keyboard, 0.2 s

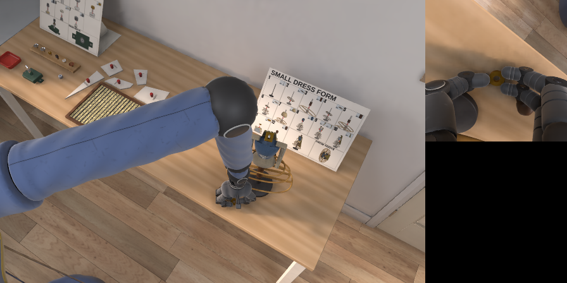R 88 1324 536, 0 100 0, -100 0 2, 17, tips 0 -22 159, 15 18 160, -15 18 160. Base. Camera 2087, 0 85 53, 100 0 0

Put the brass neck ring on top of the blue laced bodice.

> f1 x1 thumb 0 -1 0 index 0 2 0 middle 0 1 0
